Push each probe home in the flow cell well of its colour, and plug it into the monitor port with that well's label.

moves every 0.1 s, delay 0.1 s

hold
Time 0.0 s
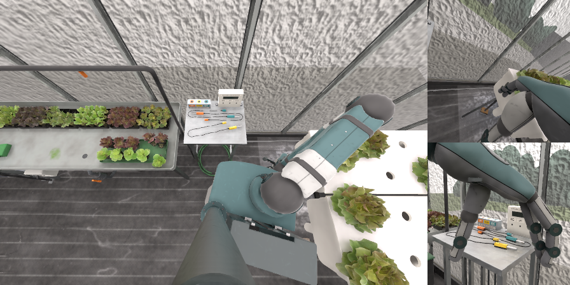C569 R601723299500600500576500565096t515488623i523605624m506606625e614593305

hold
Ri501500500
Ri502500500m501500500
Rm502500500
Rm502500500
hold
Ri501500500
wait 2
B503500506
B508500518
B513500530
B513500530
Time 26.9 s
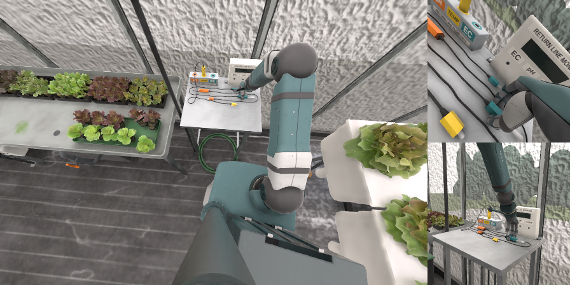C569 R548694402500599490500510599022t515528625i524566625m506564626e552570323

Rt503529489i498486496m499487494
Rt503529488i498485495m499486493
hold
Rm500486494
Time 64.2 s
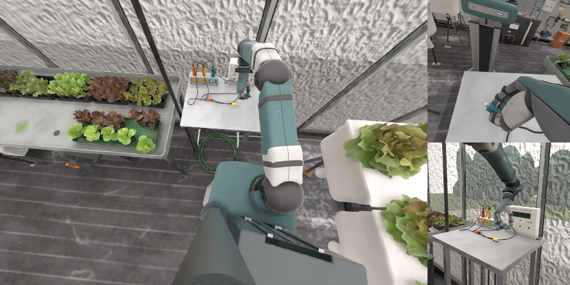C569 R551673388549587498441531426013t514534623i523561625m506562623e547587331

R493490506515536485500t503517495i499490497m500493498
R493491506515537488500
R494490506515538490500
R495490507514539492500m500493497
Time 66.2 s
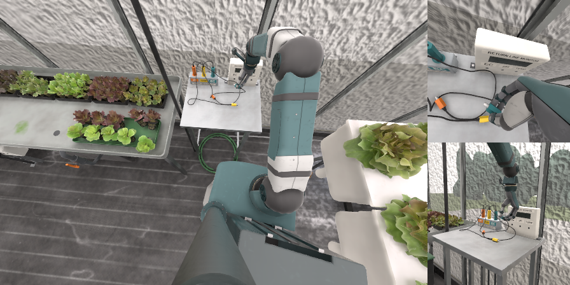C569 R538667398455583467559556558013t514533624i524560625m507561624e550564319

R496507501500541503500
R495507500499539503500
R496506500499534503500
R496505500500527502500t503515495i499493498
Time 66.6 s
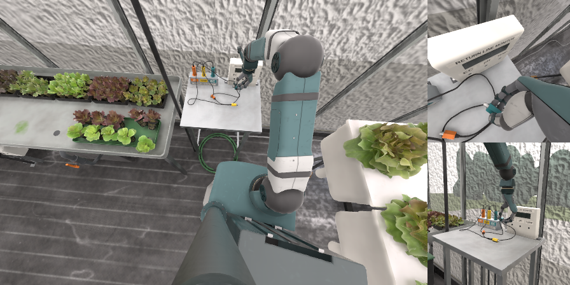C569 R535670399440580499579560515013t514533624i524560625m507561624e549563318

R497503500500519501500t503512496i499495498m499495498
R498502500499512501500
R500501500500506500500
R500500500500502500500i499494499
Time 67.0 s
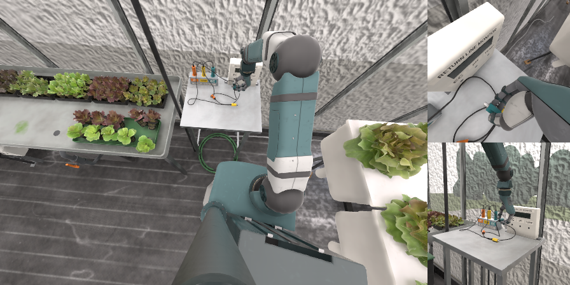C569 R534671400440579514579561494013t515533624i524561625m506561624e548562318

hold
R500500500
R501501502
R501502509
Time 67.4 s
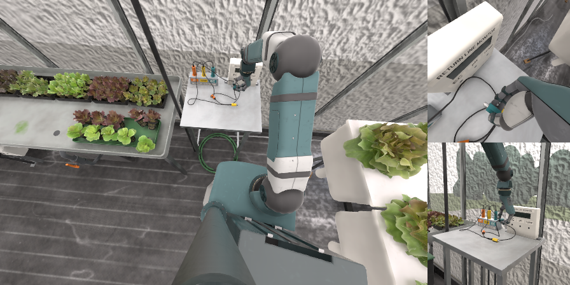C569 R534671400440579514579561493013t515533624i524561626m506561624e548562318

R502503519
R504506531
R505509537t501512497
R504513532500499500500t501514496i499492498m500494498
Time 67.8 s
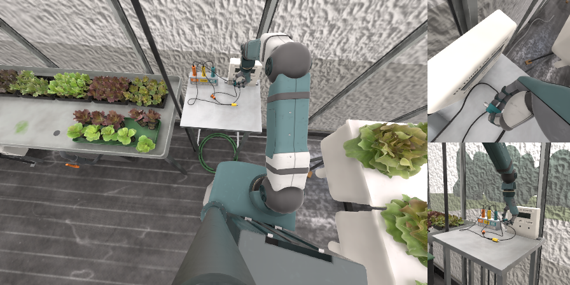C569 R536674412440579514579561493013t515533624i524561626m506561624e548573325

R502516522t501516495i499492497m500493497
R501516512t502518494i499491497m500492497
R501513504
R501509501t503519493m499491496
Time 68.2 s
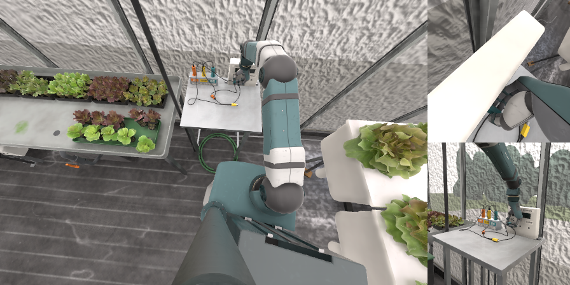C569 R537680419440579513579561494013t514533624i524560625m506560624e548582330

R500505501i498491497
R500502502
R500500503t503516495i499492498m500493497
R501500503t502513496i499494498m500494498
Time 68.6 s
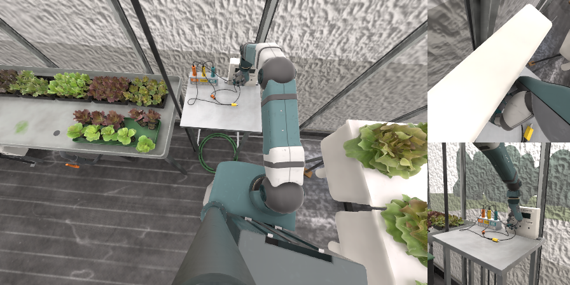C569 R537681420440579514579561494012t514533624i524560625m506560623e549585331

R501500502
hold
R500499501
hold
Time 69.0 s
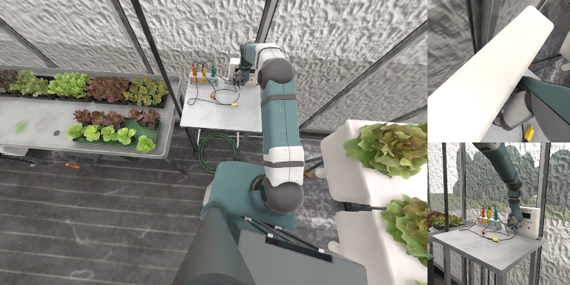C569 R537682420440579514579561494013t514533624i524560625m506560624e549586331

hold
R500500502t503516495i499492498m500493497
R500500503t503518494i499491497m500492496
Rt504519493m500491496
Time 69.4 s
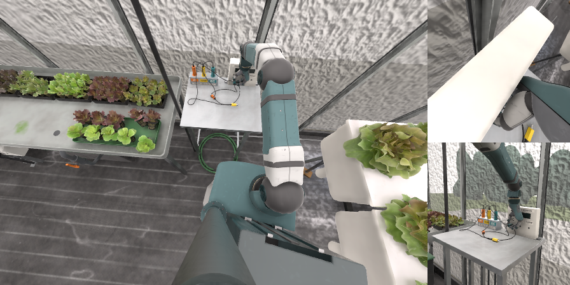C569 R537681421440579513579561494012t513533624i524560625m506560623e549586331

hold
Rm499492497
hold
hold
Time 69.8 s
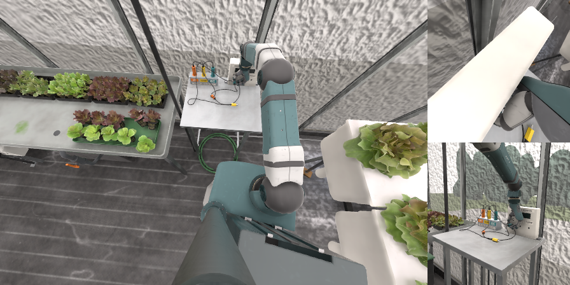C569 R537682421440579513579561494012t513533624i524560625m506560623e549586331

R499500498
R499500493
R499500487
R499500485t503513496i499494498m500494497
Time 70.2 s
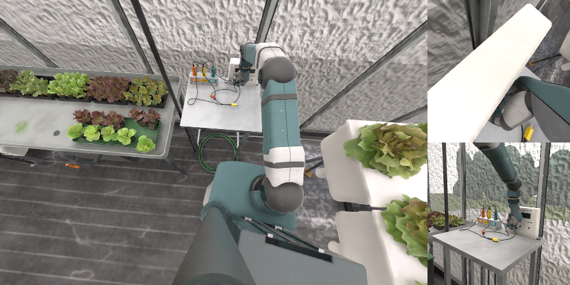C569 R537682418440579514579561494012t514533624i524560625m506560623e549584330

R499499488
R499500492
R500500496m499494498
hold
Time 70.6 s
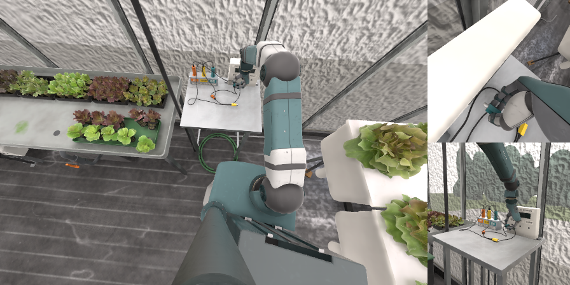C569 R536682414440579514579561494013t515532624i524560625m507560623e548579328

hold
hold
R501501506499500500500
R501501511498501500500
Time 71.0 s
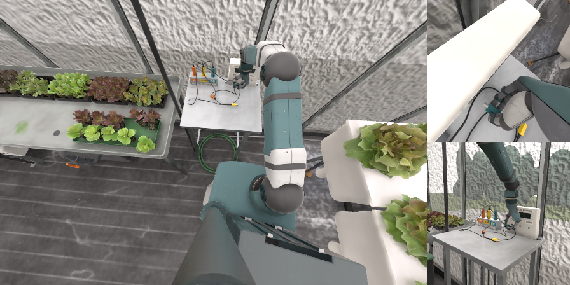C569 R536682415440579513579561493013t515532624i524560625m506560623e548580329

R502502512498501500500
R502501510
R501500507499500500500
R500500504
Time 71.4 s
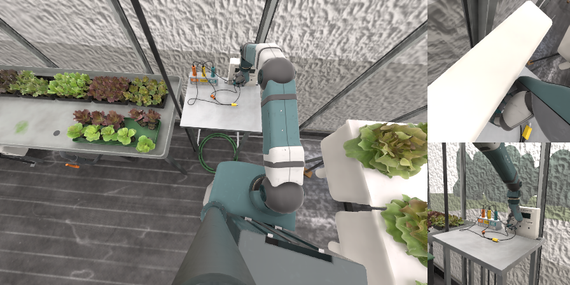C569 R537682419440579512579561492013t515532624i524560625m506560623e549585331

R500500504
R501500504
hold
Rt503515495i498494498m500494497
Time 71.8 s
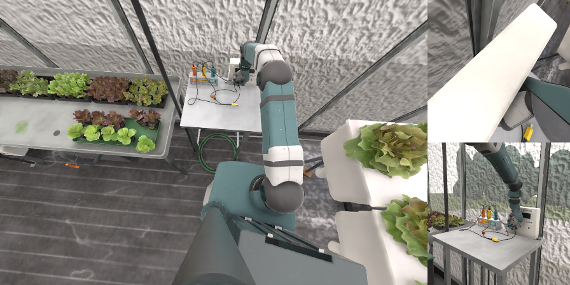C569 R537682420440579511579561491013t514532624i524560625m506560623e549588332

Rt503517495i498493498m500493497
Rt504519494i498492498m500492497
R500500500t504520493m500492496
R500499496
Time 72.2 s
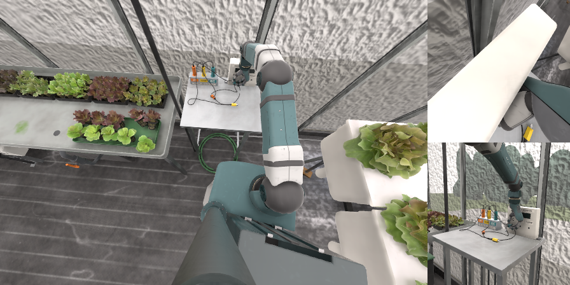C569 R537682420440579512579561491012t514533624i523559625m507560623e549588332

R499499491i499492497
R499499487t502514496i499494498m499495498
R499498485
R499499488
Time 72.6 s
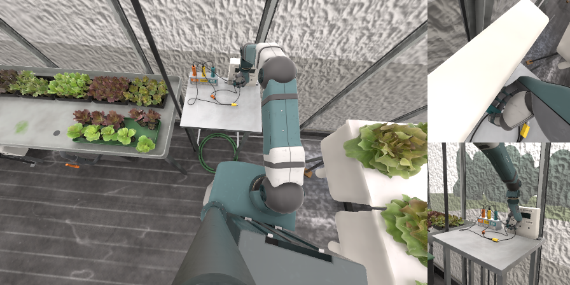C569 R537682415440579512579561491013t514532624i523560625m506560623e548582329

R499499492
R499500496
hold
R500500499
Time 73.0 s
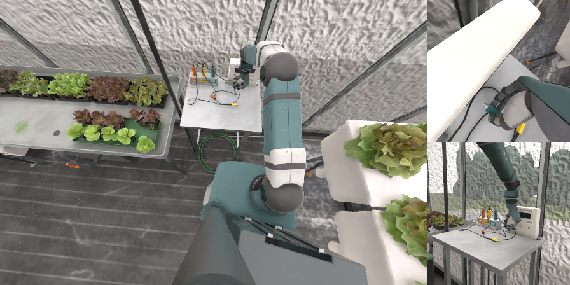C569 R536682413440579512579561491013t514532624i523560625m506560623e548580328

hold
R501500501
R501500504
R501499508
R501498510
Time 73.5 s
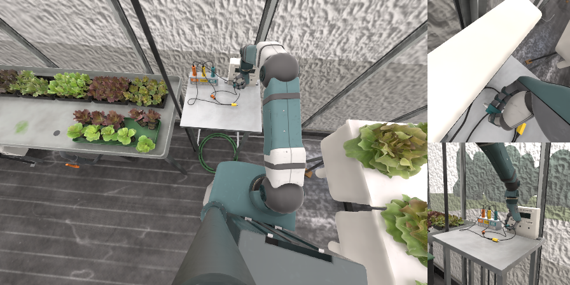C569 R537682414440579512579561491013t514532624i523560625m506560623e548580329

R501499511501499500500
R501500509
R501499507
R501499505
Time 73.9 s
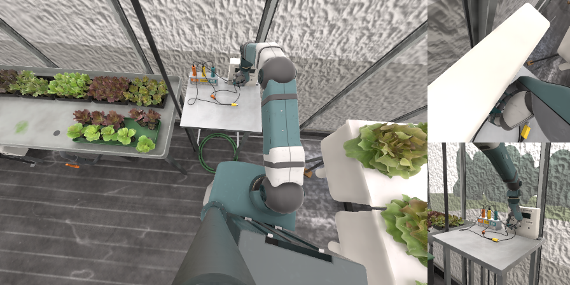C569 R537681418440579512579561492013t514532624i523560625m506560623e549584330

R501499504
R501500504
R500500504
hold
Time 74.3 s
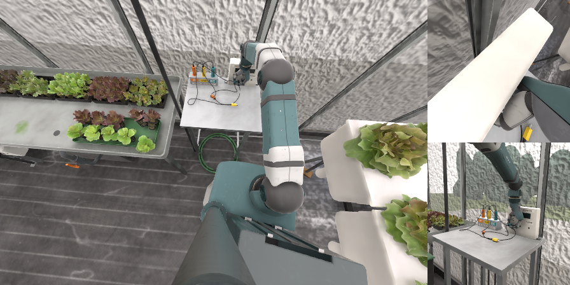C569 R537681421440579512579561492013t514532624i523560625m506560623e549587331

R500500501
Rt502516495m500494497
Rt502515495
Rt503518494i499493498m499493497
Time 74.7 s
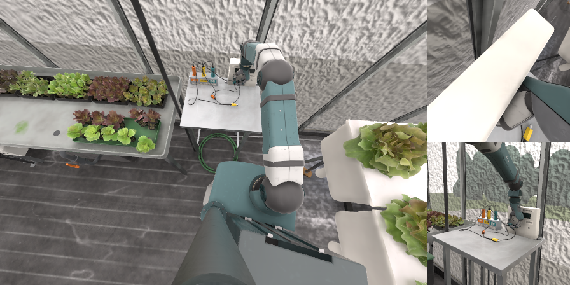C569 R537681421440579512579561492013t514532624i523560625m507560623e549587332

R500500502t503520493i499492497m499492496
R500500503
hold
Rm500492497
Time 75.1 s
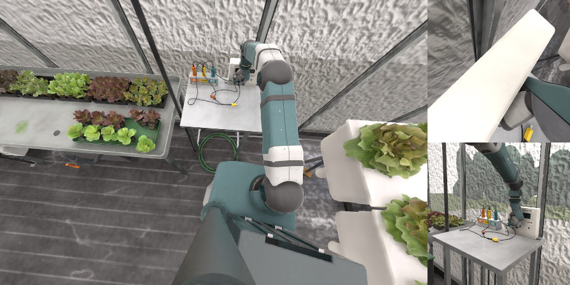C569 R537681421440579512579561492012t513533624i523559625m506560623e549588332

hold
hold
R499500496
R499501490
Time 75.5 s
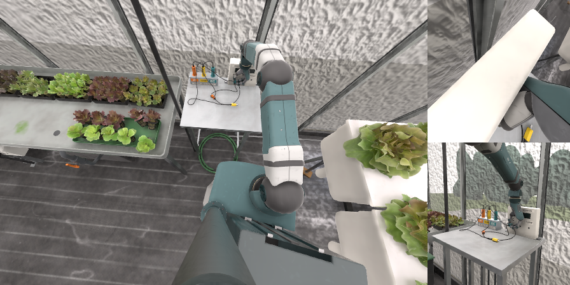C569 R537681421440579512579561492012t513533624i523559625m507560623e549588332

R498501485t503516495i499493498m499493497
R499500484t503514496i499495499m499494498
R499500487
R499501491i499494498
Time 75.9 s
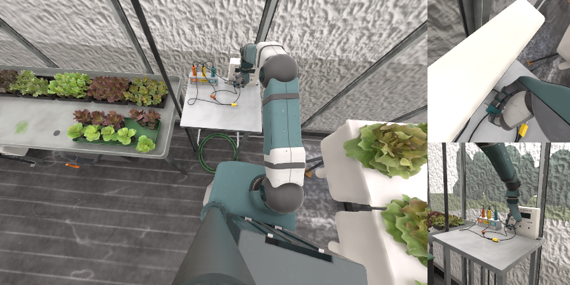C569 R537681414440579512579561492013t514533624i524560626m506560623e548580329

hold
hold
hold
R501499506500499500500
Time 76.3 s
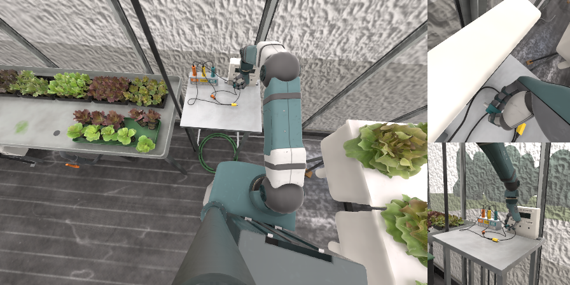C569 R536682413440579512579561492013t514532624i524560625m506560623e548579328

R501499512
R501500514501499500500
R501500512
R501499508501500500500
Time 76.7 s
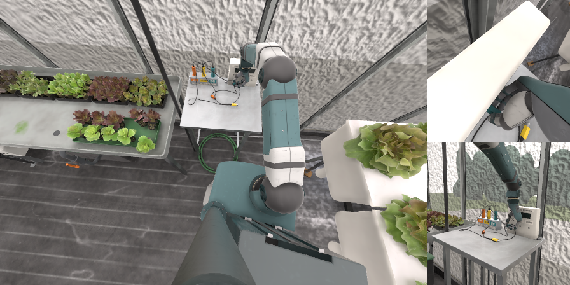C569 R537682418440579512579561494013t514532624i524560625m506560623e549583330

R501499504
R501499504
R500500504
R500500502
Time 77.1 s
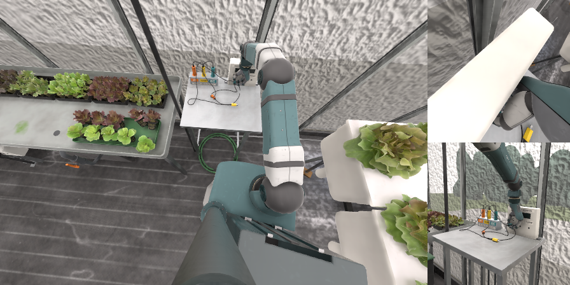C569 R537681420440579512579561494013t514532624i524560625m506560623e549586331

hold
Rt502516495i499493498m500493497
Rt502514496i499494499m500494498
Rt502517494i499492497m500493496
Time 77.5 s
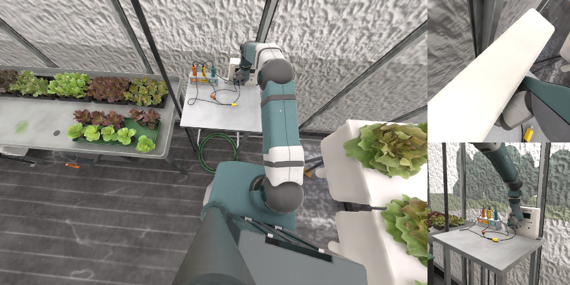C569 R537681421440579512579561494013t514533624i524560626m506560624e549586331

R500500502t503527489i498487495m499488494
R500500503t505534484i497484493m499485492
R500500504t505534484
R500500504i497484494m499485492
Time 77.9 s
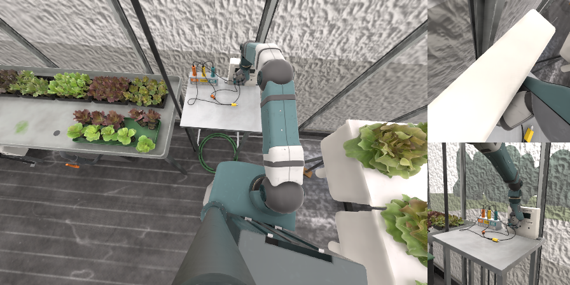C569 R537681421440579512579561494011t513534624i523559625m506559623e549587332

Rt506534484i498484494
hold
hold
Rt508537482i497482493m501483491
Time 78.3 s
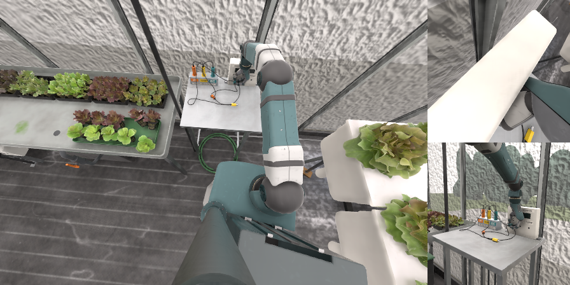C569 R537681422440579512579561494011t512534624i523559625m504559623e549588332

R499500503500501500500t508538481m501482491
R499500506500503500500
R499499510501504500500t507538480m495484492
R498499512501504500500
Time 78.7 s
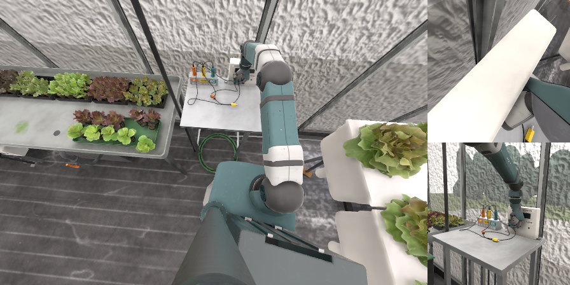C569 R537681423440579514579561491010t510534624i522558625m508559623e549589333

R498499513501504500500i498481491m497485493
hold
hold
hold
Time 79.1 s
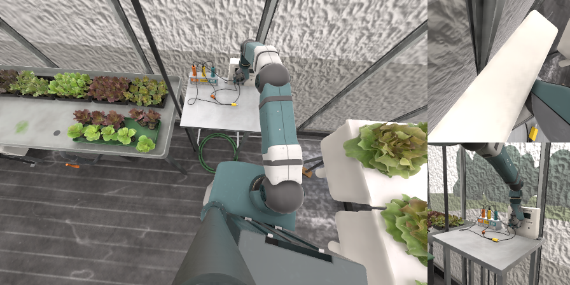C569 R537682425441579516578561488010t508535623i521559625m504560623e549592334

R500499503501496500500t508529487i499485494m501487495
R500500499500492500500t503510497i500495498m501495498
R500500499t499499500i500501500m500501500
R501499498500498500500t498497500i500503500m499503500
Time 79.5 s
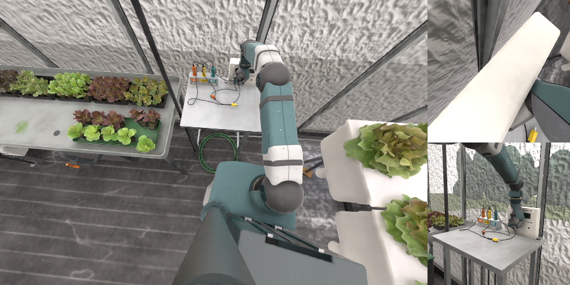C569 R537682423440579513579561493013t510532624i521560625m505560624e549590332

R504493494t498496499i499505500m499505500
R508486486500499500500t502492500i501507500m500509501
R509478474504496500500t505494500i502506500m501508501
R506472464507492499500t505497501i502503500m502502501
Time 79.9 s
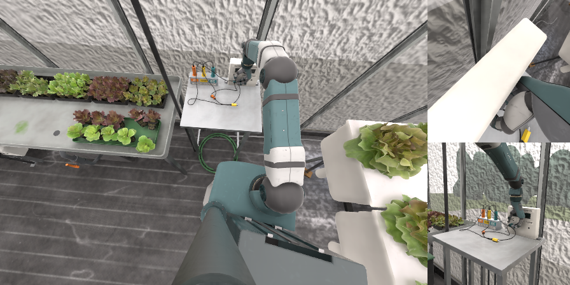C569 R540677419440579513579561496025t510527624i522566625m504568624e550584330

R498473459511486498500t504500501
R490480461514481497500i501501500
R482493472515479496500t502500500
R477504485516478495500t501499500m500501500
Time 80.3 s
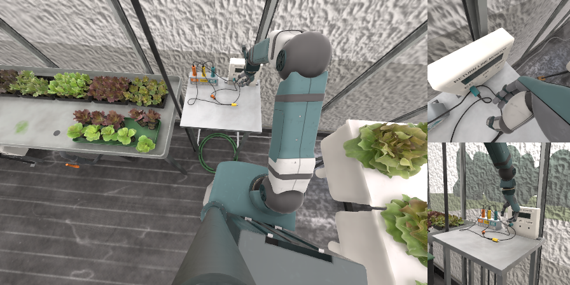C569 R537667403439578515579556526028t514525625i523568625m506568625e550560316

R474509494516478494500
R472510496516478494500t500499500i500501500
R472510495517478493500m500501500
R472510494518479492500t500499500i500501500m500501500
